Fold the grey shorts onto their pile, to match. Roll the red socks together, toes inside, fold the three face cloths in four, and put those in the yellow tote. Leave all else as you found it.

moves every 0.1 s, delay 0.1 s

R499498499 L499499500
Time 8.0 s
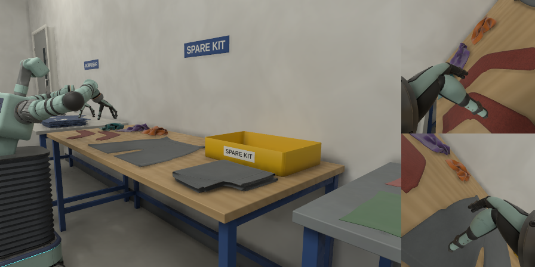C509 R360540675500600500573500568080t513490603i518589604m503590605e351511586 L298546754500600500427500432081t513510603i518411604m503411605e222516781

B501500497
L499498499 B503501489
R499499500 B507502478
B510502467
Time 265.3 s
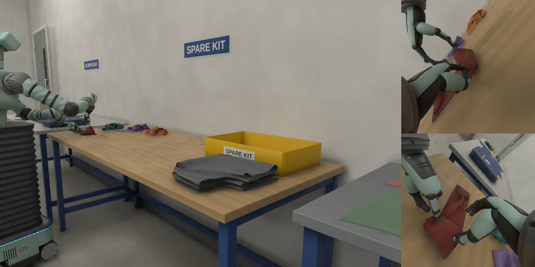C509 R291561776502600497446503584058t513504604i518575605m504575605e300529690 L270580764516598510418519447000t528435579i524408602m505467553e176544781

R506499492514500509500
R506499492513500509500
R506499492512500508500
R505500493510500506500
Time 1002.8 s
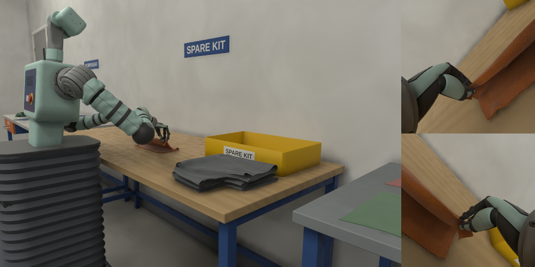C509 R450564631522596518574472561000t512530606i521542606m502542607e441541536 L411566671522596518426529439001t513465603i514451604m504452604e313548662

R510489506498500502500 L509487509498500503500
R510490506498500502500 L509488509498500503500
R510490506498500502500e507488510 L509488510498500503500
R510491506497500502500 L510488511498499503500
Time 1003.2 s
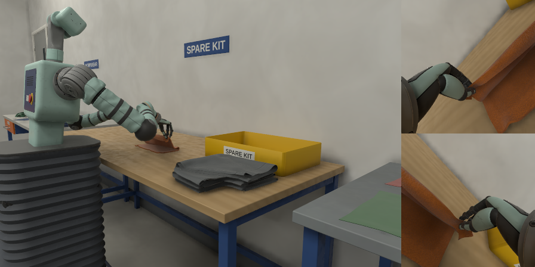C509 R454560634518597516575476562000t512530606i521542606m502542607e442538540 L416561675519597515425524438001t513465603i514451604m504452604e319545664

R512491507497500502500 L510488511498499503500
R513491508498500503500 L511488511498500503500
R513491508498500503500 L511488511498500503500e516486508
R514492508497500502500 L511489511498500503500
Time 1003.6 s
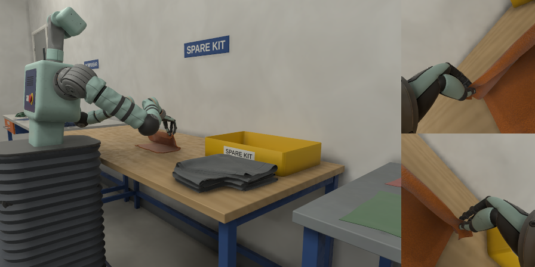C509 R459557638513598512576482563000t513530606i521542606m502542607e445533545 L421557679514598511424518437001t513466603i514452604m504452604e326541666

R514493508497500502500 L512490511498500503500
R514495508497500503500 L511492511497499503500
R514497508498501502500 L511495510498499503500m500507497
R513502508499501501500 L511502510
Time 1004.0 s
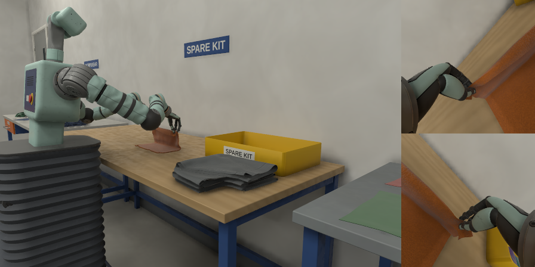C509 R464555642509599508576489564000t513530606i521542606m502542607e446528550 L426553684510599507424512436001t513466603i514452604m504452604e333536669

R511508506 L509507510500500500500
R506510502500500498500 L503509505501500499500
R500509497501500497500 L498509499502500498500
R494508492502500497500 L492508494502500498500
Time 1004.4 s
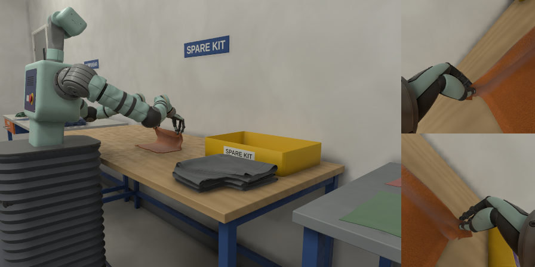C509 R468557646507600507577490563000t513530606i521542606m502542607e445527553 L430556687508599506424510436001t513466603i514452604m503452604e336534668

R490507488502500497500 L487507490502500498500
R488507486502500497500 L485507488502500497500
R487507486502500497500 L484507488502500497500
R487507487502500497500e499508488 L485508489502500498500
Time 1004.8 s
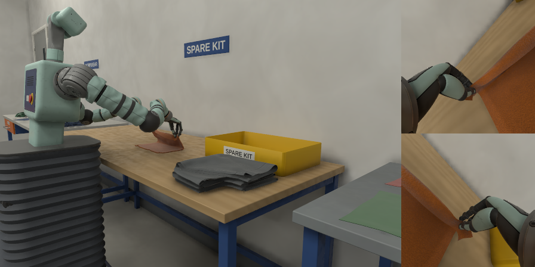C509 R464561642512599510576485563000t513530606i521542606m502542607e444531548 L426560683512599510424516437001t513466603i514452604m503452604e330539667

R488507488 L486508490502500498500
R489507488501500498500 L487508491502499498500
R489507488501500498500 L487509491502499498500
R490507489501500498500 L487508490502500498500
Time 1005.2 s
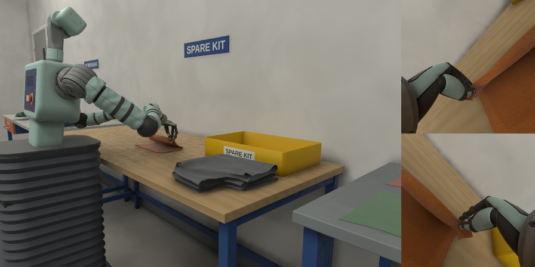C509 R459564638514598513576481563000t513530606i521542606m502542607e443535543 L421564679515598512424520438001t513466603i514452604m503452604e323543665

R490507489501500498500 L487508490502500498500i503516493
R490507489501500498500 L487509491502500497500
R490507490501500498500 L487509491502500497500e485505497
R491505492 L490506492502500498500t500477489
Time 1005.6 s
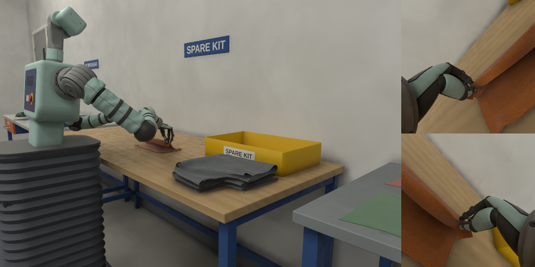C509 R455567634517598515575478562000t513530606i521542606m502542607e441539539 L416568675519597515425524438001t515466603i519452605m503452604e317547662

R494504494 L493504494i494514494
L496502497
hold
R500499498 Li498517493m501507497
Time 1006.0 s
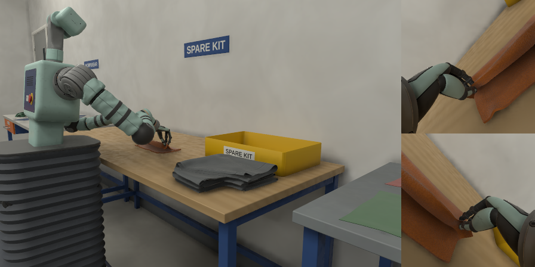C509 R452570632518597515575476562000t513530606i521542606m502542607e440542537 L413571673522596517426527439000t515466604i518452605m503453604e313548661

Lt502477488
hold
R500498499498501502500 L499498500499500502500t501476488m500507497
R500499499496501504500 L499499500497500505500
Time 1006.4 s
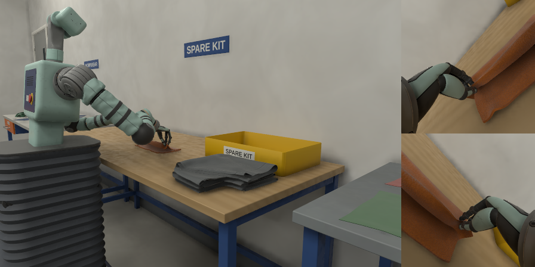C509 R452570631518597515575476562000t513530606i521542606m502542607e440542537 L413571673521596517426527439001t516466604i519452605m504453604e313548661

R500499499494500507500 L499499500494500508500
R500499499492499509500e505492509 L499499500492500510500i497517492
R500498498492500510500 L500499499491500511500
R500499498491500511500 L500499499491500511500
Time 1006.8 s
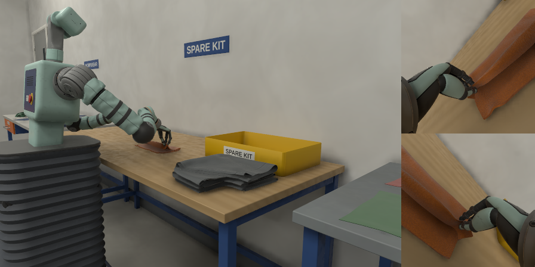C509 R451570631508599507576489564000t513530606i521542606m502542607e441540540 L412571672511599509424514437000t516466604i519453605m503455604e317547662

R500499498491500511500 L499499499491500511500
R499499498491500511500 L498499499492500510500
R499500498491500511500 L498500499492500510500t501475487
R499502498491500510500 L498501499492500510500
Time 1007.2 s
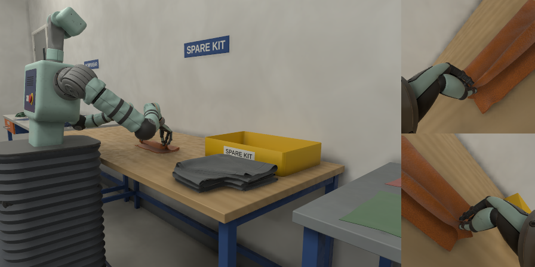C509 R450571631492599494577510563000t513530606i521542605m502541606e441538545 L412572672496600496423494436000t516467604i519453605m503455604e323545663

R499502498491500510500 L499502499492500510500
R498502497491500510500 L498503499492500510500
R498502497493500509500 L498501499494500508500
R498501498495500506500 L498500499496500505500
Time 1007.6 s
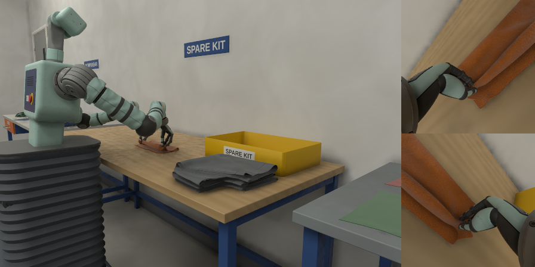C509 R450572630478596482574528561000t513530606i521542605m502541606e441535550 L411573671483597485425477438000t516467604i519453605m503455604e329543663

R499500498497500503500 L499499499
L499499499499500501500
hold
hold
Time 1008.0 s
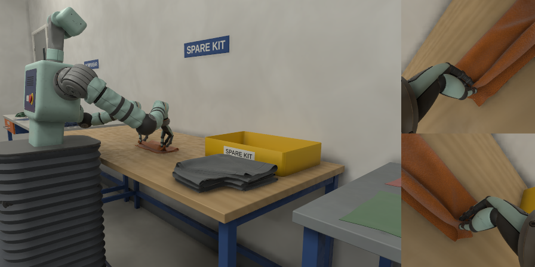C509 R449573629471593476572538559000t513530606i521542605m502541606e440534552 L411574671477595480427469439000t516467604i519453605m503455604e331542663

Lt501475488
Rt501513495i496496498m501499498 L499498500t499484493i498509496m500500499
R501498499501500499500t500497499i498509501m500513500 L499498500501500500500t498503499i499494500m500489501
Rt500487499i498519501m500520500 Lt497517500i499485500m500483501
R500497498t500484498i499521499m501517499 L499497499501500499500t497520500i499483500m501483501
